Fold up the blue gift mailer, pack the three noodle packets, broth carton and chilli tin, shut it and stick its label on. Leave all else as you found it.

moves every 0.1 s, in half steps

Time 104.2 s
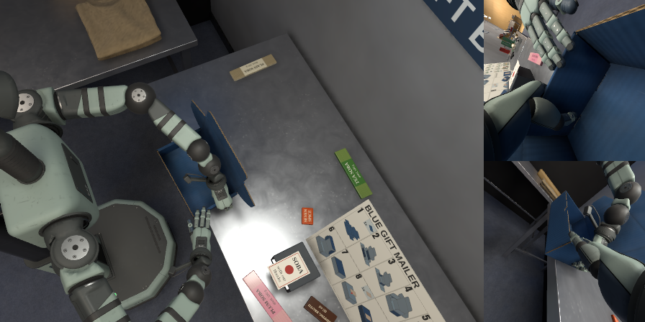C568 R478814309501595532500468595023t546587563i522617585m502628587r486619585e447740219 L494818338506599515461488591005t513472604i518454606m503456605r490454601e433739392

R495548491
R488548506i500496504m502492508r500502498
R489540515i500495505m501489511 L502500505500500500500
R502534528487498505500i500494506r502498503 L513500519
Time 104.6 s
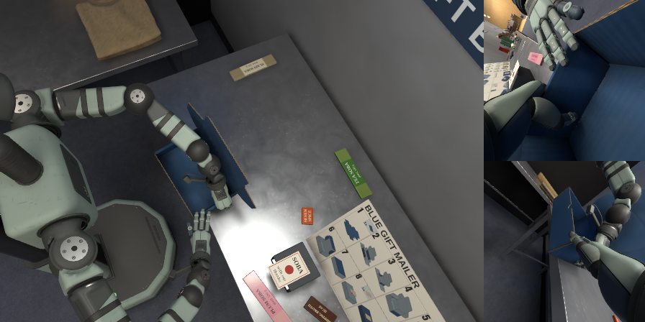C568 R477817310502593537499463593027t546587563i523621580m504632582r483625578e449742220 L493818338506598516461487591005t514474605i518455606m503457604r490454601e433739392

R518532537m501487514r503497504 L527500537498498499500
R528532542482498505500i499493508r503495506 L538498547t496490497r500499500
R528532542i498493508m500486514 L537498549
R528532538480498504500i497491510m499486515 L535496548
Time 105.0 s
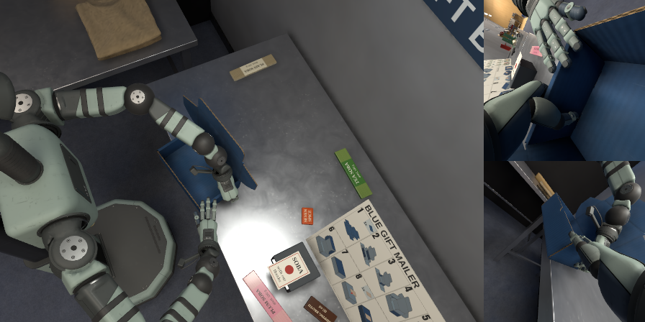C568 R483817320501593538497462593027t546587563i524622579m506632581r484626576e457745227 L499819347506599516460488591005t515474605i518455606m503458604r490454601e433739392

R529534536i497491510m497485516r503493509e538522545 L535498548500498500500i499506498
R529534536i497493509r504492510 L535500548
R524534534482500505500i497492509m497484516r504492510 L531498546500498500500t495490497i499507497
R514534522i497491510m496483517r504493508 L521498530i499509496
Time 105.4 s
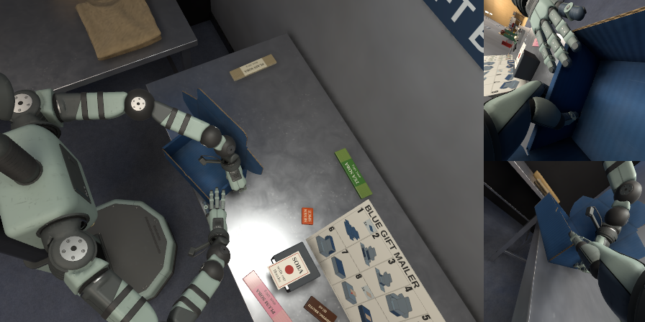C568 R490817328500592538496462592027t546587563i524623579m506631582r484625578e463749234 L506818355506599515459488590005t515474605i518454606m503458603r490453601e434741388

Ri497490511m496483517r504492509 L512498517
Rm495483516r505492509 Lt494491497i499508497
Rm495482516r505492509
Ri497491509r506491510 L499500502500500500500
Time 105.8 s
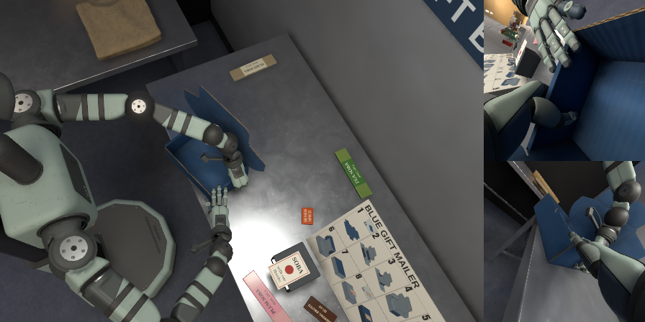C568 R491816330501592539495462592025t546587563i523621581m505630585r483624579e464749235 L507818357506599515459488590005t515474605i518454606m503458603r490453601e434742387

Rr506491510
Rm495483515r506490510 L501500503
Ri497493507r507490510
Rm494483514
Ri497494506m494484514r508491509
hold
Rm494483515r509491509
Rm493483515 Li500507498m500501500
Ri497495505m493483515 Lt497495499i500503499
Rm493483515r510491509 Lt500501500i499500500m500500499
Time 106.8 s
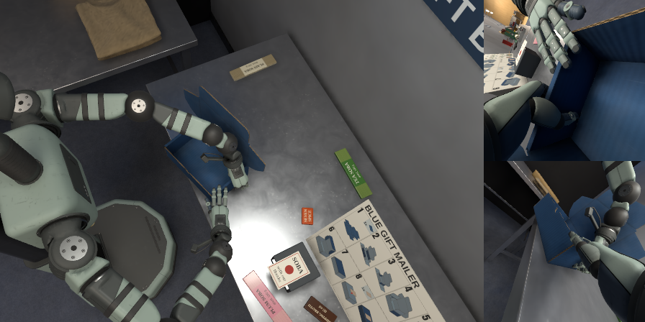C568 R491816330501592539495462592025t546587563i522620582m505629585r483622581e464749235 L507818357506599515458488590007t515475605i517453606m503458603r490453601e434741388

Rm493483515 Li500499500m500499500r500499500
Rr511490509 L499502502
Ri497495505m492483516 Lt499501500i500499500m500498500r500498500
Rm492482516 Lt499502500i500498500m500498500r500497500
Rr512490509 Lt499505499i500494499m500494500r500494500
Lt499507499i500488498m500487501r500491501
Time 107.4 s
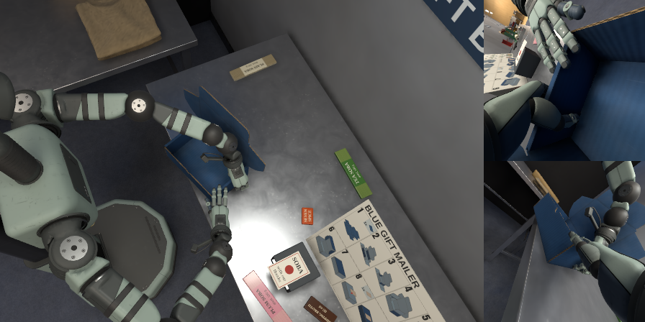C568 R491816330501592539495461592025t546587563i522619582m505630585r483622581e464749235 L507819357506599516458488590014t514478605i518449605m503454604r490449601e434741388

Ri497496504m492481516r512490510 Lt499509499i500487499m500484501r500489501
Lt499508500i500489500m500486501r500489501
Ri497497504m491482515r513490510 Lt499504501r500493500
Rm491481516r513490509 Lm500496501
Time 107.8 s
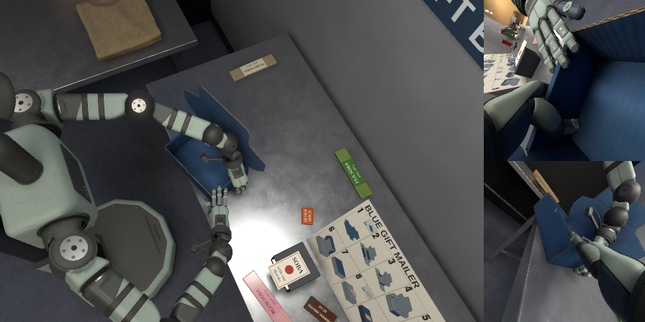C568 R491816330501592539496461592025t546587563i522620581m505630585r483622582e464749235 L506819357506599515459488590036t513487605i518437605m503438605r490437602e434741388

Ri497496505r513489509 Lt500498500
Rr514489510
R499530479478502505500i497496505r514489509 L501480503
R506516459477504507500i497495505 L501446503501500498500
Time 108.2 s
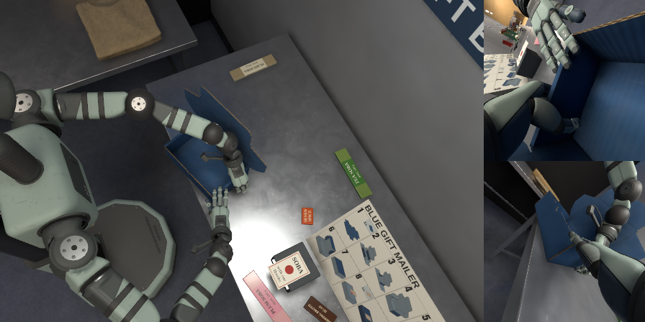C568 R492816328501593537496463593025t546587563i522621581m504629585r484621582e463748234 L507815357506599516458488590035t513484604i518437605m503437605r490437602e434740388

R514488451472518509500i498495506m491481516r514489509 L499424502
R517454459466538510500i499494506m492482515r515491508 L494422499
R525422472464550510500i501501499m493484512r512492506 L489420499i500502500
R531408482468552507500i502502498m493492505r509495502 L487420498i500505500
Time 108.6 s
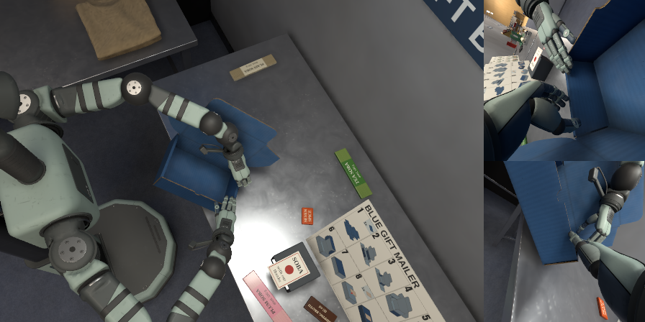C568 R498804320502598518526482595016t547587563i520616586m502615599r494611591e460741229 L507798357506598516458488590036t513484604i517435605m503437605r490437602e433728393

R537402491468554507500i502504496m492495503r501501499 L490442502i501505500
R538404498470552508500i502503497m499511491r496507494 L495478502i500501500
R531428499479540503500i501501498m501512490r495508494e534472541
R513468500491518500500m502513488r496505495
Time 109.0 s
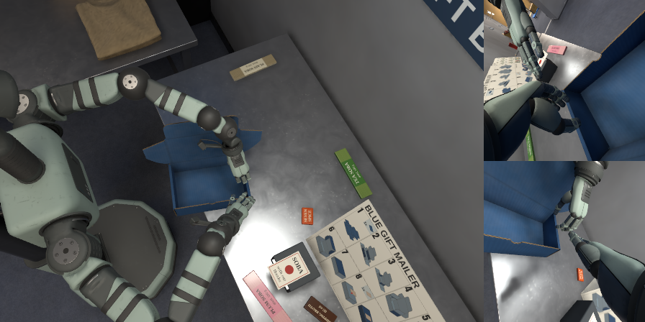C568 R504787319500600501555499583021t547587563i522619583m502623592r489617587e465733235 L506794357506599516458488590034t513484604i518437605m503437605r490437602e432723394

R500490500i500501498m502507493r495506494
Rm501504495
R496498500498500499500i500501499 L496498500
L496498503
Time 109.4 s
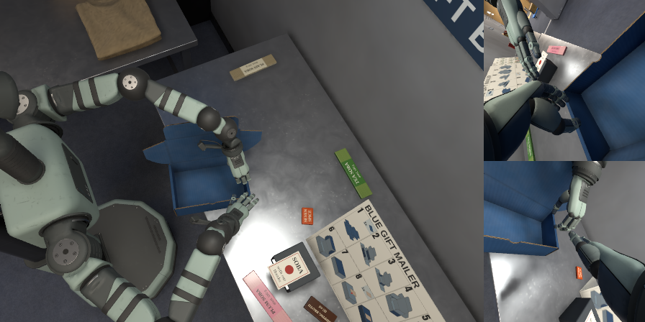C568 R504786318500600500556500583024t546587563i523621581m503628586r485622582e466733236 L506793357506599516458488590035t513484604i518437605m503437605r490437602e432723394

hold
L496500503
L496500503
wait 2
Rt501500500
Rt511492505i499495506m500498503r500499501
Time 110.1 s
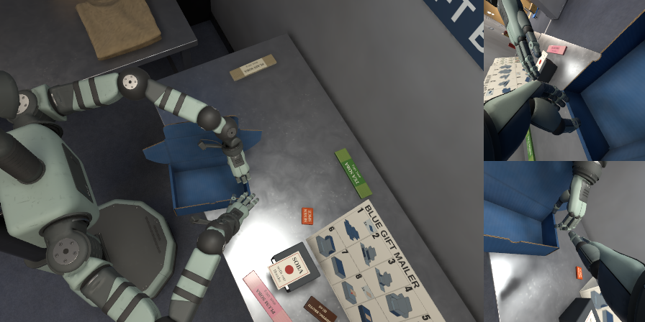C568 R505787318500600500556500583025t547587563i523621581m503628585r485622582e466733236 L506793357506599516458488590035t513484604i518437605m503437605r490437602e432723394

Rt519470519i497487513m500488511r501495506
Rt510445534i496475520m500478516r503484513
Rt480426538i496475517m500469516r504479516
Rt454428526i498480511m500475510r503479513
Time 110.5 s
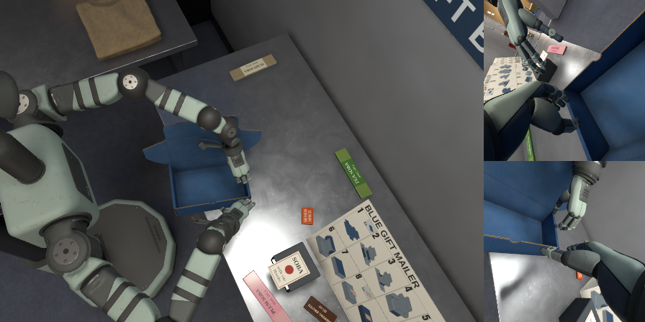C568 R505787318500600500556500583059t553527600i518596601m503602603r488605596e466733236 L506793357506599516458488590035t513484604i518437605m503437605r490437602e432723394

Rm500483505r502484508
Rt474473499m500492501r501488504
Rt490489497m500496500
Rt493495498r500497501
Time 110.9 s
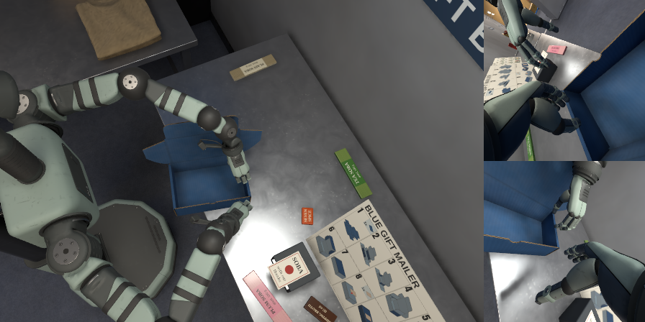C568 R505787318500600500556500583081t517491604i518589604m503590605r489590602e466733236 L506793357506599516458488590035t513484604i518437605m503437605r490437602e432723394

hold
Rt496499500
hold
hold
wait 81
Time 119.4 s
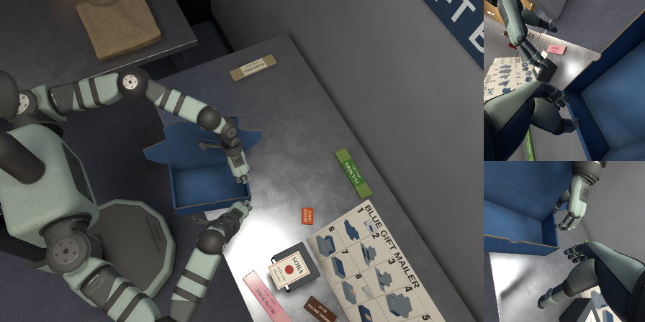C568 R505787318500600500556500583081t513489603i518589604m503590605r489590602e466733236 L506794357506599516458488590035t513484604i518437605m503437605r490437602e432723394

R470516488511474501500 L494476495
R445534476521448499500 L493454488
R436540467526438497500 L491444482
R438540468526436497500 L487448481e499480488
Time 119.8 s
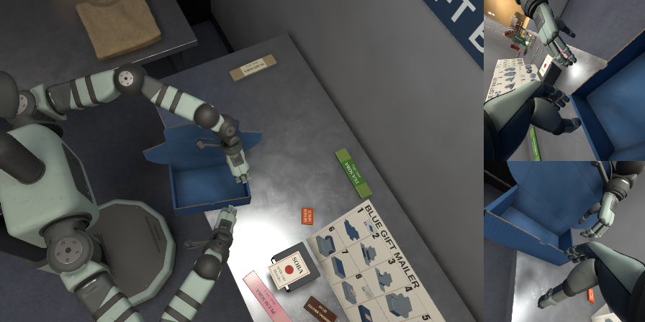C568 R496793314500599512528489595081t512489603i518589604m503590605r489590602e457736226 L506786355506599516458488590035t513484604i518437605m503437605r490437602e431718394

R440540472525436499500 L478450481
R443540475525440499500 L470452479
R443542480522446500500 L457454473
R442544486519454498500 L446454465
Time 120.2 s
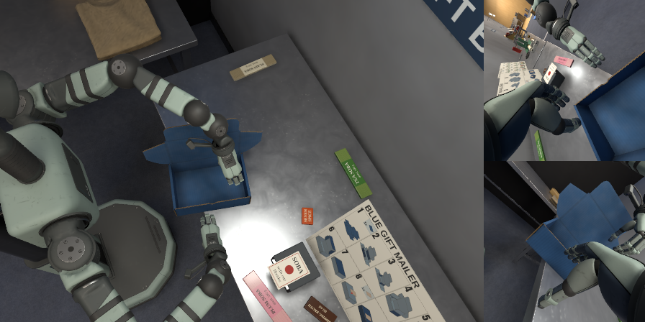C568 R482803309491595530479469593081t512489603i518589604m503590605r489590602e453738222 L498774348506599516458488590035t513484604i518437605m503437605r490437602e429712396

R443544499512472499500 L444454464
R444546511504486500500 L448458469
R444550520 L467474480500500500500
R449546522 L487492496
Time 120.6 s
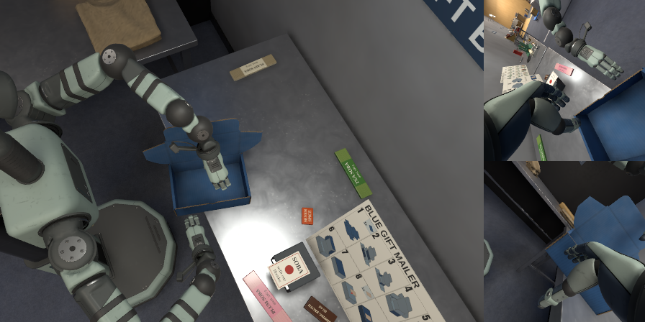C568 R470814311489594532469466589081t512489603i518589604m503590605r489590602e454741224 L490767342506599516458488590035t513484604i518437605m503437605r490437602e425706400

R468528516500500500500
R488508506
hold
R496498498
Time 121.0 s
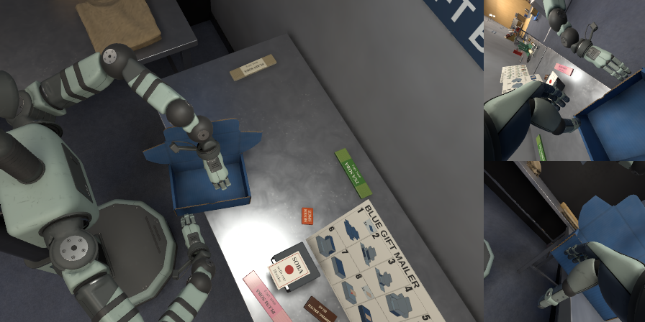C568 R467817313489594532469466589081t512489603i518589604m503590605r489590602e455742224 L490767343506599516458488590035t513484604i518437605m503437605r490437602e425706400

hold
hold
L498498499
hold
hold
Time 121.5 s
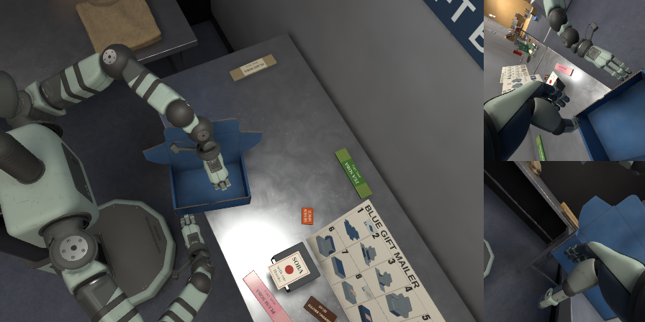C568 R467817312489594532469466589081t512489603i518589604m503590605r489590602e454742224 L490767342506599516458488590035t513484604i518437605m503437605r490437602e425706399

L496500500
hold
hold
L497498501
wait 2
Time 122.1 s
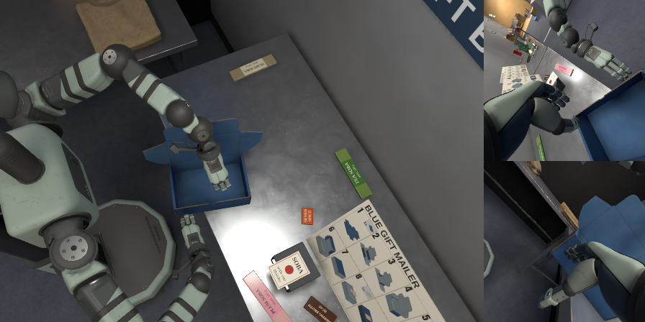C568 R467817312489594532469466589081t512489603i518589604m503590605r489590602e454742224 L490767342506599516458488590035t513484604i518437605m503437605r490437602e425706399

hold
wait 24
R496498513
R492498527
R482498533
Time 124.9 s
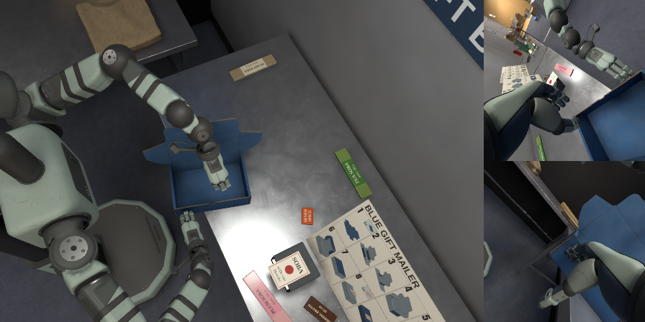C568 R466817316489594532469466589081t512489603i518589604m503590605r489590602e456743226 L490767342506599516458488590035t513484604i518437605m503437605r490437602e425706399

R475500534e510514511
R472500535
R471498537
R473496538
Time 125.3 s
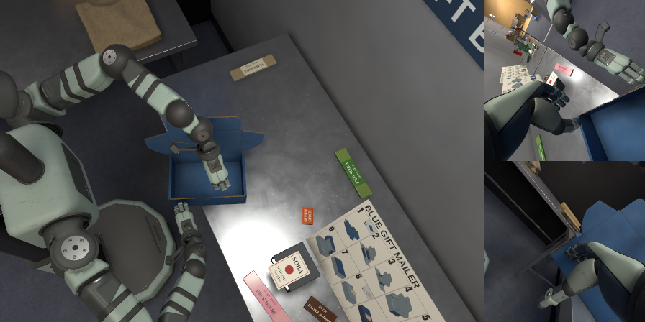C568 R461817324489594532469466589081t512489603i518589604m503590605r489590602e458746228 L490767342506599516458488590035t513484604i518437605m503437605r490437602e425706399

R473498538
R477498540
R478498541
R478500541
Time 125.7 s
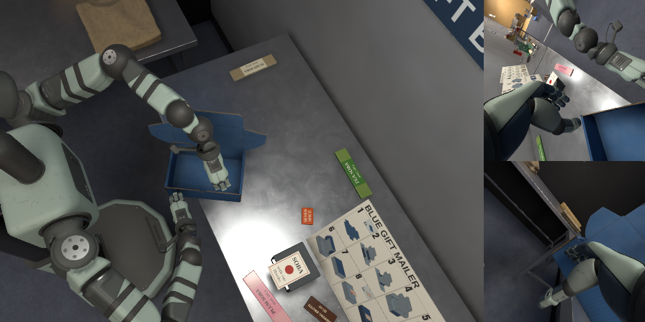C568 R456817333488594532469466589081t512489603i518589604m503590605r489590603e463748233 L490767342506599516458488590035t513484604i518437605m503437605r490437602e425706399

R480500542
R482498542
R484498543
R487498545501500498500e517522535
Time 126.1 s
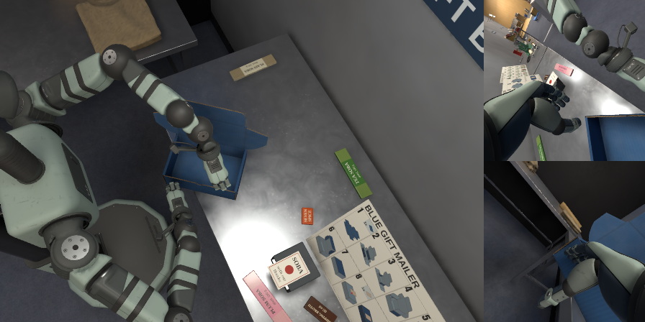C568 R453817342489594532469466589081t512489603i518589604m503590605r489589603e467751241 L490767342506599516458488590035t513484604i518437605m503437605r490437602e425706399

R490498544
R492500545
R494498541
R494498526
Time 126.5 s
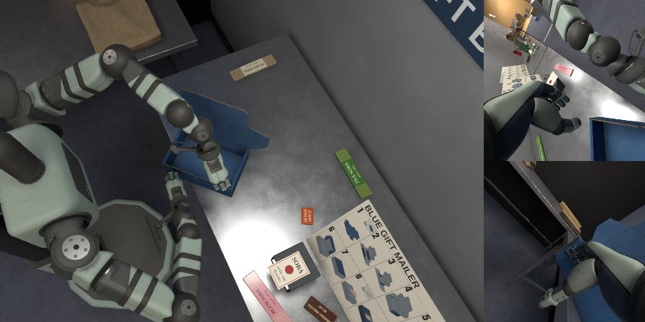C568 R452816351489594532469466589081t512489603i518589604m503590605r489589603e471755248 L490767342506599516458488590035t513484604i518437605m503437605r490437602e425706399

hold
hold
hold
hold
hold
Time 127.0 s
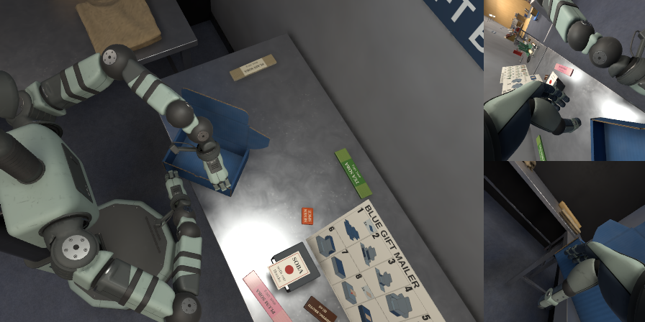C568 R452816352489594532469466589081t512489603i518589604m503590605r489590602e471755249 L490767342506599516458488590035t513484604i518437605m503437605r490437602e425706399

hold
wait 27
R491500520500506500500
R484500539500512500500
R479498548500514500500
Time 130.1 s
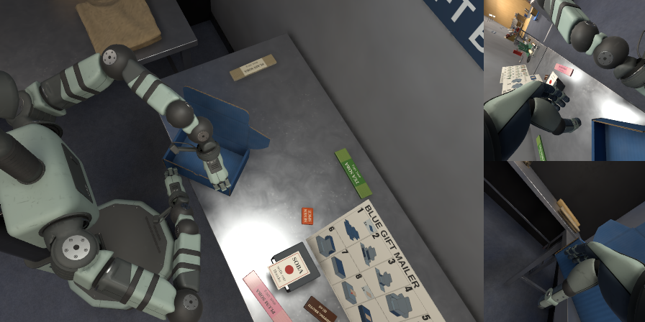C568 R450817355490594533473466590081t512489603i518589604m503590605r489590603e472757253 L490767342506599516458488590035t513484604i518437605m503437605r490437602e425706399

R481498549500514500500
R484498548501514498500
R485498546501516498500
R485498546500518500500e502526543
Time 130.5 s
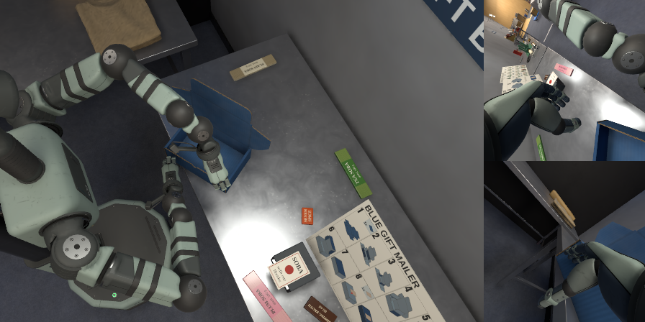C568 R447817366494594534484466592081t512489603i518589604m503590605r489590603e474760262 L490767342506599516458488590035t513484604i518437605m503437605r490437602e425706399

R487498547500518500500e499526544
R490498548500516500500e500522547
R492498549501516498500e499520548
R493500548501516498500e496520549
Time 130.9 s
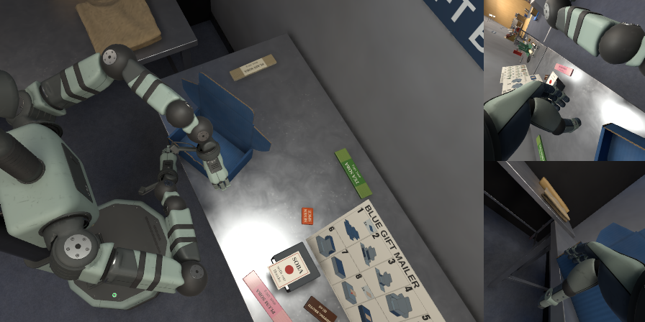C568 R445816377498594534496466594081t512489603i518589604m503590605r489590603e474766272 L490767342506599516458488590035t513484604i518437605m503437605r490437602e425706399

R495500548500516500500e496516549
R497498547500516500500e494516550
R499498548501518498500
R502500547499518497500
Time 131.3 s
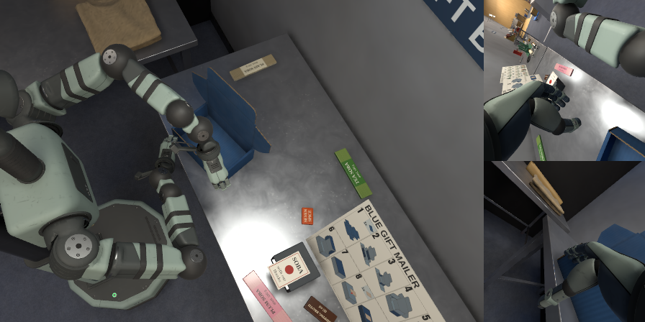C568 R445816387503594534508465594081t512489603i518589604m503590605r489590603e473769282 L490767342506599516458488590035t513484604i518437605m503437605r490437602e425706399

R504500548498516499500
R504498548500516500500
R503498544501516498500
R500498527501510498500
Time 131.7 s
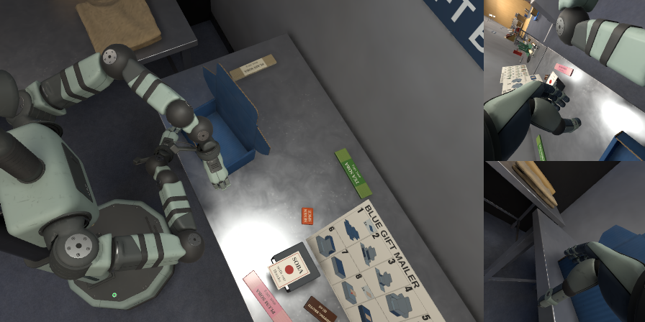C568 R446817398507594533519466592081t512489603i518589604m503590605r489590603e471771293 L490767342506599516458488590035t513484604i518437605m503437605r490437602e425706399

R500498509
hold
hold
hold
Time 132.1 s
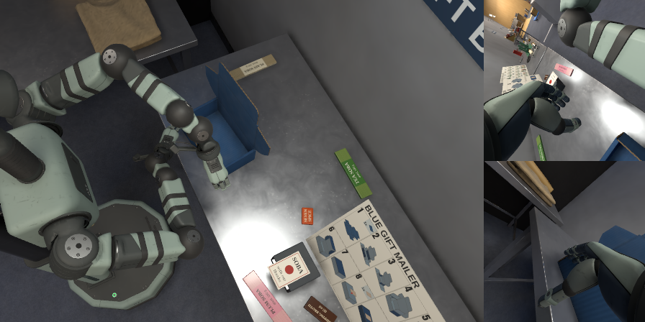C568 R447816399508594533521466592081t512489603i518589604m503590605r489590603e470771294 L490767342506599516458488590035t513484604i518437605m503437605r490437602e425706399

hold
R498500499
hold
hold
R498500499
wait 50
R489482477t500507501i500494501m500497500r500498500e503502479 L468504544500484500500t499503500i500497500m500497500r500497500e482510556
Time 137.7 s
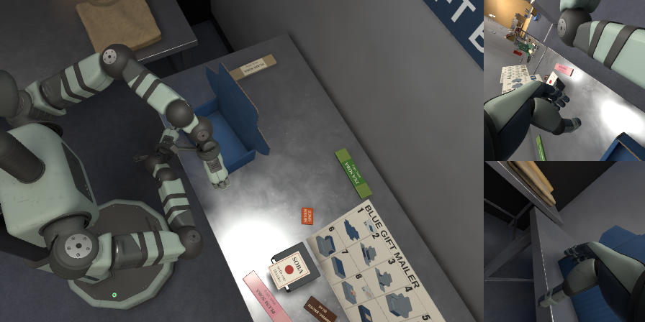C568 R447816398508594533521466592081t513490603i518589604m503590605r489590602e470771294 L489767343506599516457488590035t513484604i518437605m503437605r490436602e425706399

R484466450t500509501i500491501m500494500r500494500e511496459 L440510589498470499500t499507500i500494500m500494500r500494500
R510468427497504501500t500508501r500491500e517484433 L427512607496464500500t500510500i500491500m500491500r500491500
R543478414495510502500t500504500i500496500m500495500r500496500e520472412 L428512603496464500500t500511500i500489500m500489500r500489500
R559482404495512502500m500495500r500496500e516466401 L433512599497466501500t500512500i500489500m500488500r500488500
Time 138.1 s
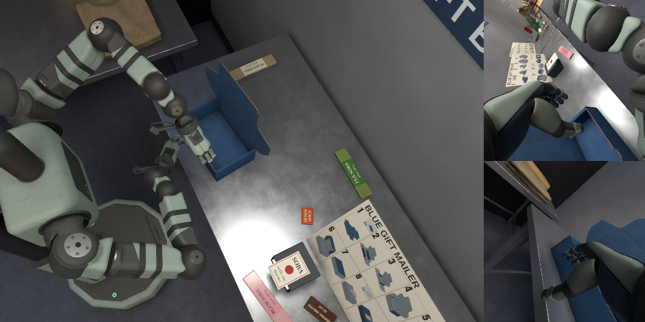C568 R451810381508595531525468591070t513499604i518580605m503583605r489582603e473768280 L474770366502599514434491575056t513495604i518426606m503426606r490426602e413709423

R564484400495510502500t500505500i500497500m500499500e509460398 L434514597497466501500t500509500i500491500r500491500
R564486400495510502500t500501500i499500500m500497500e501456396 L432516601496464500500
R561488405495510502500e490456400 L432516601496464500500
R563490406495510502500t500498500i500501500e480458402 L431516602496462500500
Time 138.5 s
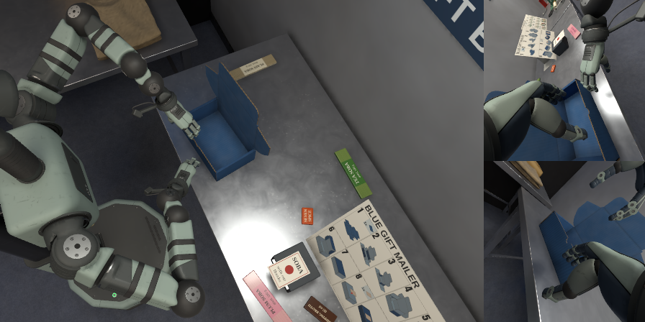C568 R466807359509596527533472590067t513500604i517579605m503580605r489580602e473759257 L460774389498599510416493554070t513502604i518419606m503420606r490419602e393714440

R565490407495510502500e473458407 L432516601496462500500
R565492405495512502500 L433518599497462501500
R568492404493512501500 L432520601498458499500
R567494406493510501500 L433520599496456498500
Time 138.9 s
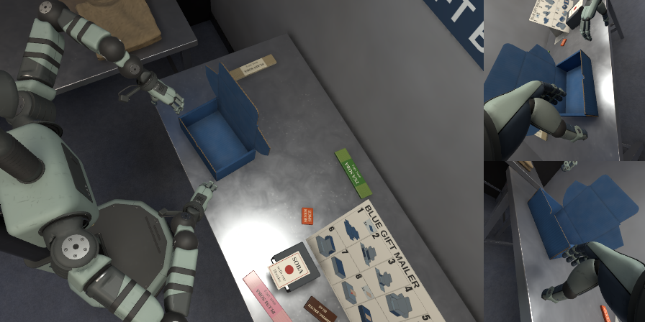C568 R481805338510597522541476588068t513499604i518579605m503580605r489580602e466749238 L445778411496600507404495526070t513502604i518419606m503420606r490419602e369720449

R567494406494512504500 L432518601495456497500
R569490407494514504500 L430518600497454496500
R566484408494512504500 L428518599497454496500
R566480408494512504500 L429516597497452496500
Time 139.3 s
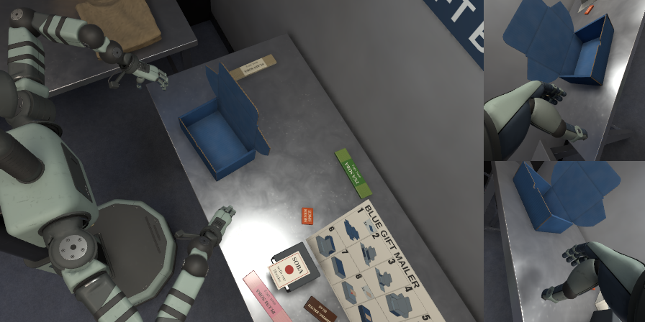C568 R496803317509598517549481585068t513499604i518579605m503580605r489580602e456741225 L430783434497600502400498491070t513502604i518419606m503420606r490419602e345729449

R566474408494514504500 L427516598497452496500
R565468407494516504500 L427514596497452496500
R559464409492516503500 L432514587499456497500
R557462408491518505500 L457508553501472498500
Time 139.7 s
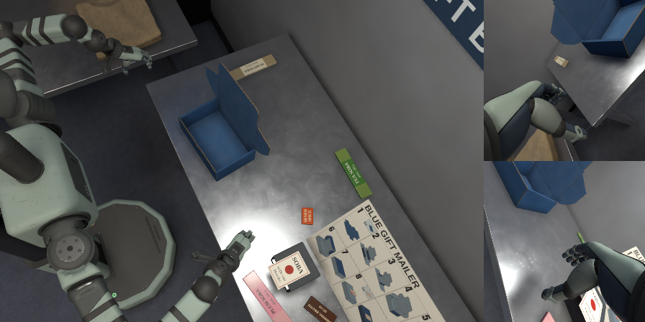C568 R510796296508599511559486579068t513499604i518579605m503580605r489580602e449737220 L415786454500600500409500458070t513502604i518419606m503420606r490419602e328737443

R559466404493520505500 L484502519
R560480402492520507500
R562498403492520507500
R560516407493518505500 L499500497
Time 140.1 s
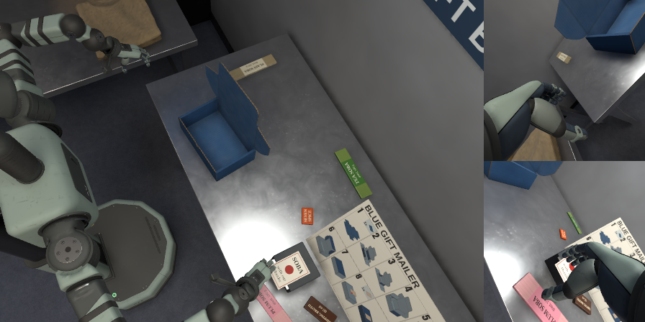C568 R523793275504600505571494570068t513499604i518579605m503580605r489580602e447735219 L415786455500600500410500457070t513502604i518419606m503420606r490419602e326738442

R558534410493516505500
R558548417493516505500
R552552423493516505500
R531534453e520514518
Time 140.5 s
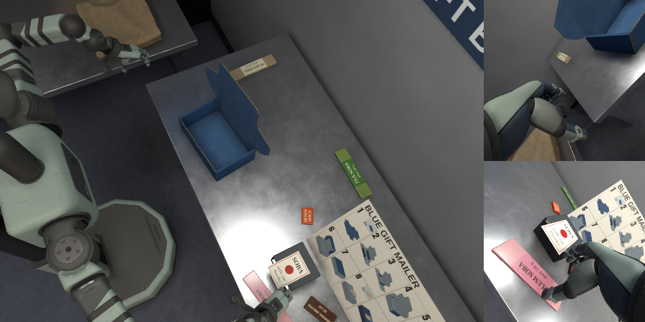C568 R535803257500600500579500561068t513499604i518579605m503580605r489580602e453737222 L415786454500600500410500457070t513502604i518419606m503420606r490419602e326738442

Re508512506 Le501492498
hold
hold
hold
